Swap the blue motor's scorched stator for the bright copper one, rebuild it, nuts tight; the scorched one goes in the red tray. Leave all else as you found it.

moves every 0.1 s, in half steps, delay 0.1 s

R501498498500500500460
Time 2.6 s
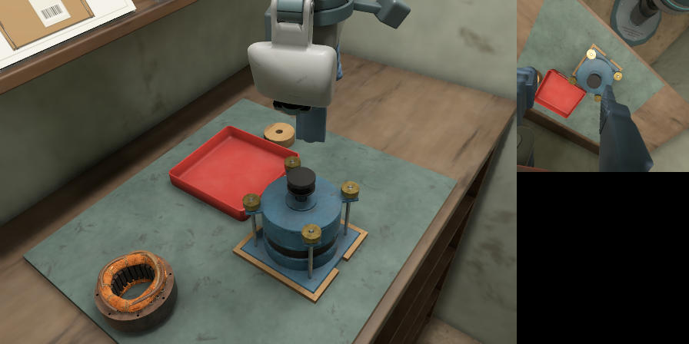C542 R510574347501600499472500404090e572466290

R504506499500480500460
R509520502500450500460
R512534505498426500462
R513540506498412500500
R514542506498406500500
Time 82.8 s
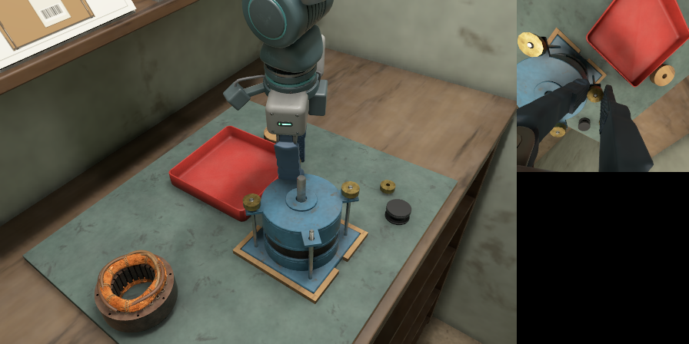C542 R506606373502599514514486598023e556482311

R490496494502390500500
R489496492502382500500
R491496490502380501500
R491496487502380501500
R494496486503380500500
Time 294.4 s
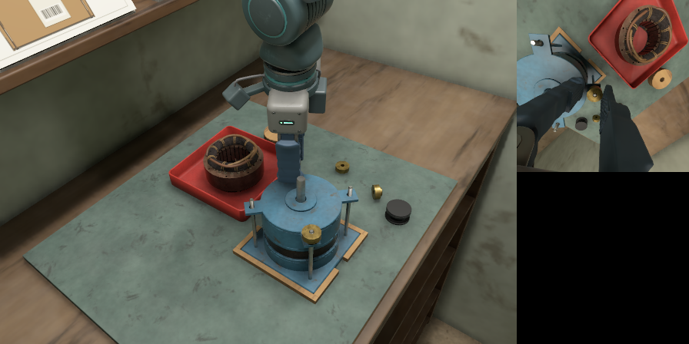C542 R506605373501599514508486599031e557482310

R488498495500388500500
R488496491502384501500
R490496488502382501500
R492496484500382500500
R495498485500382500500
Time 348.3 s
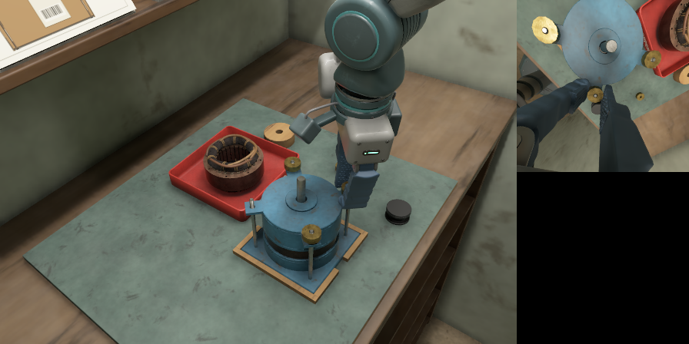C542 R525606357501599513505487599023e567472301

hold
hold
hold
R502496499502498499510
R502496499502498499508
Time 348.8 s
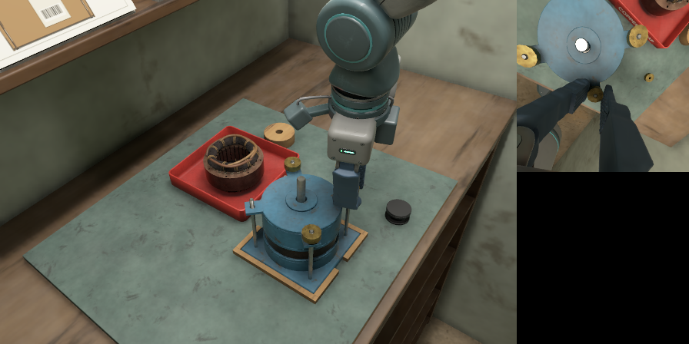C542 R526606357505599513534487593023e567472302

hold
R502498495
R501498496500490500500
R497496499500464500500
R494496502500432500500
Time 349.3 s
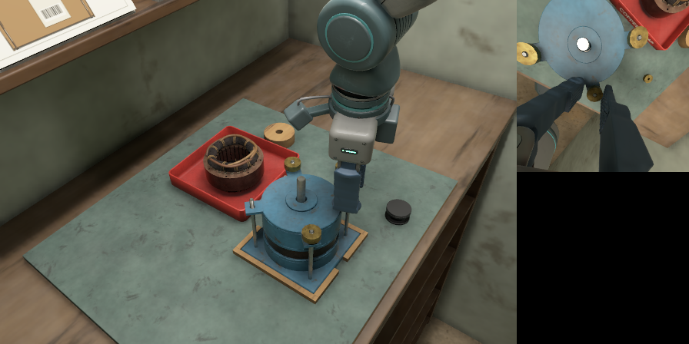C542 R526606357504599513529486595031e567472302

R490496501502406500500
R488496497502392500500
R488496493502388500500
R489496493500390500500
R490498488500390500500
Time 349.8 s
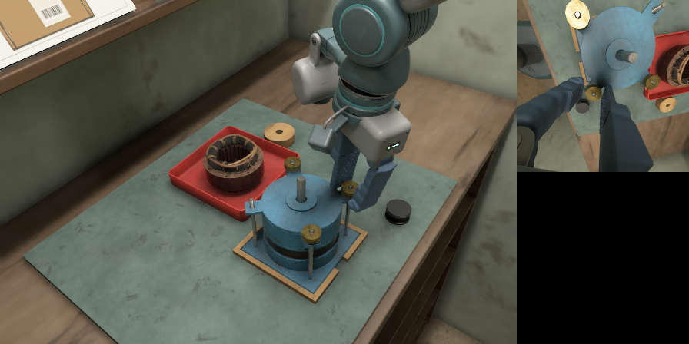C542 R523605357493599512447486584031e569471301

R491498486500390500500
R495498483500388500500
R497498483500384500500
R500498483500380500500
R504498483502378500500
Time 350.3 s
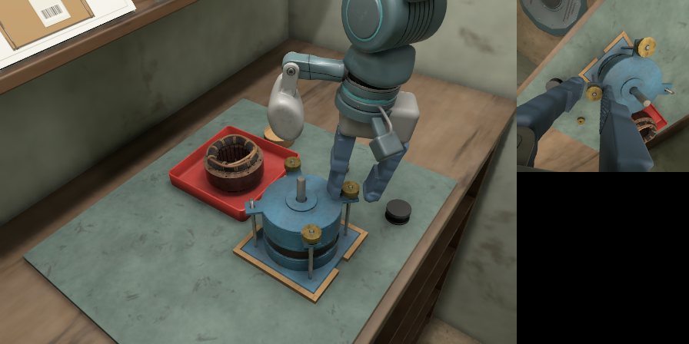C542 R521605354486599500401486502031e570472303

R507498483500378500500
R509498484500380500500
R512498486500380500500
R515498489501380498500
R517496492502378499500
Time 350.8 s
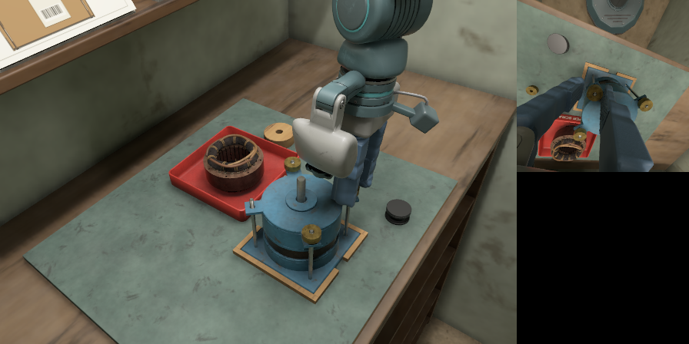C542 R522605351492599488450486414031e569474306

R517498494502380499500
R518498498500380500500
R518498500500380498500
R515498505500380498500
R512498508503380499500
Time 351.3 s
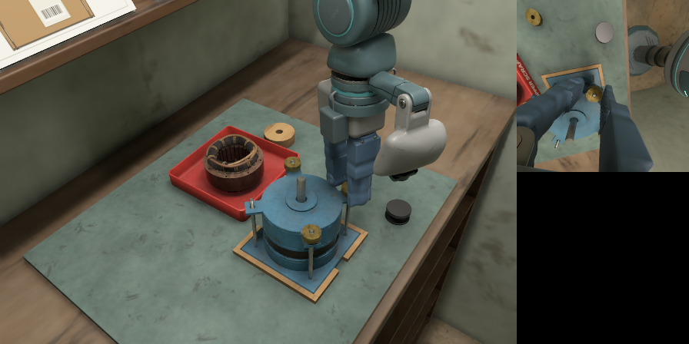C542 R527605351507599488551486415031e566475307

R510498510503380500500
R509496510501380499500
R504496511502380499500
R502496514502380499500
R497498512502380500500
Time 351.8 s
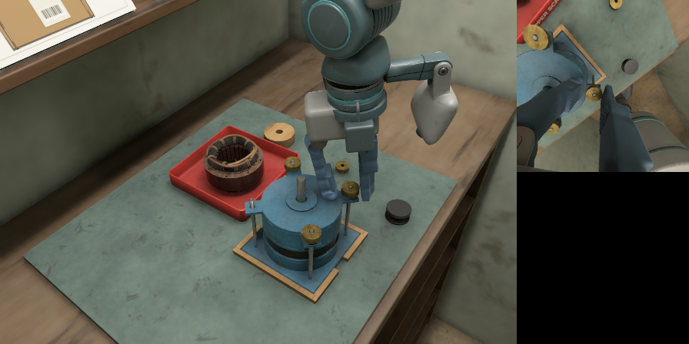C542 R528605354513599500599487502031e565475305

R495498511502382498500
R494498506501414498500
R497498501500458500500
hold
hold
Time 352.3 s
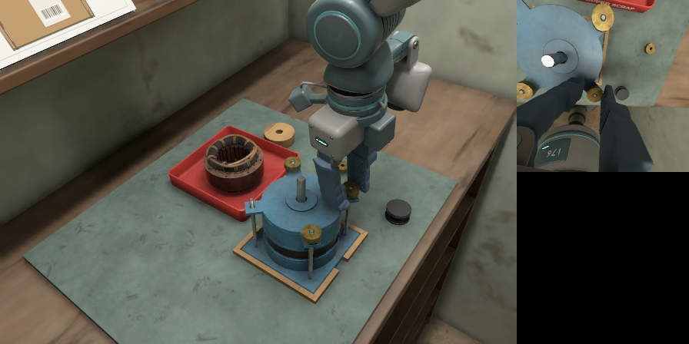C542 R527606357510599509573486567031e565473303

hold
hold
R501498499501502499469
hold
R501498499500500500500
hold
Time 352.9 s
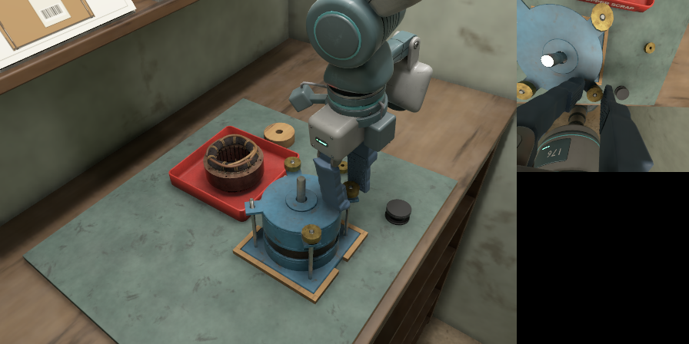C542 R527606357511599509574486566025e565473303

hold
hold
R503498497501508501500
R505498494501528501500
R507498492500554500500
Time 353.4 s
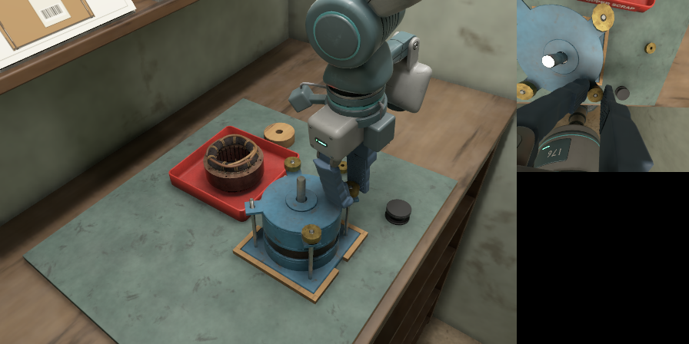C542 R527606356510599509575486565023e565473303

R507498488500586500500
R506498485500610500500
R505498482500620500500
R501498482500622502500
R497498482498622502500
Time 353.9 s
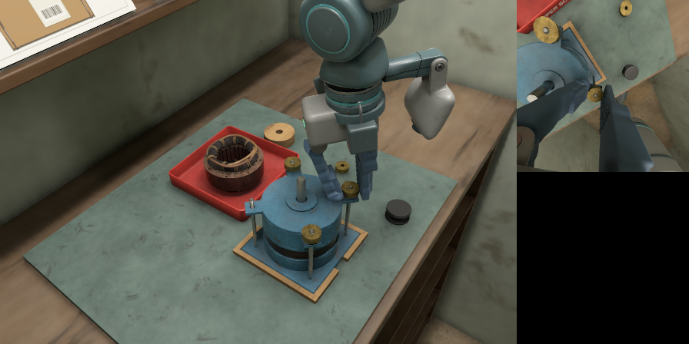C542 R528606354514599500599486495023e564475305

R496498485498622501500
R493498486498622501500
R491498489498622501500
R489498491499622502500
R487498494497622501500
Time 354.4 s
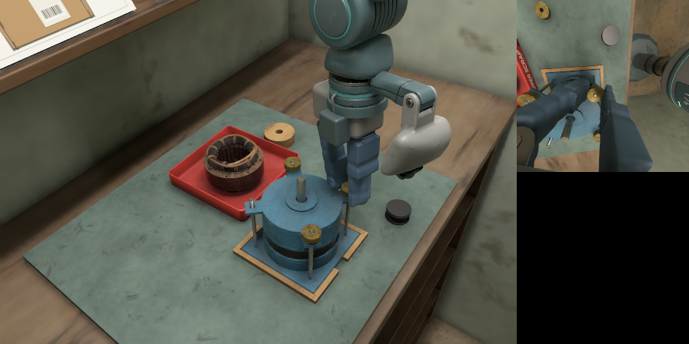C542 R526606351506599488543487411023e566475307

R486498499498622502500
R486498502498620502500
R489498504498620502500
R490498507499622503500
R493498510500622503500
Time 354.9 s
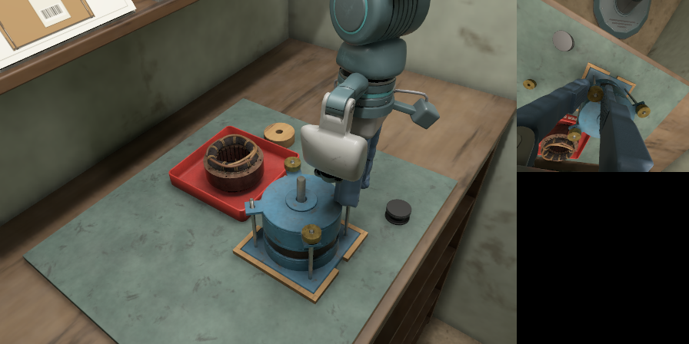C542 R523606351492599490442487419023e568474306

R494496513499622504500
R497496514498622503500
R500496515499620504500
R503496514502616504500
R506496513502612504500
